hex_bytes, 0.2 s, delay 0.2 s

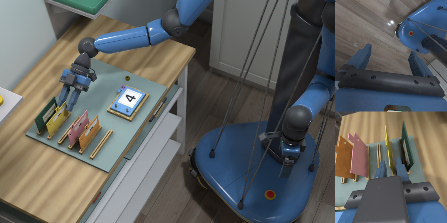R -369 1535 1254, -38 58 -72, -89 0 46, 28. L 368 1502 995, -3 100 -1, 11 1 99, 94. Base. Camera 1607, 0 78 62, 100 0 0

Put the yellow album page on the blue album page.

800804808800800800FFF800800800800800800000800800800
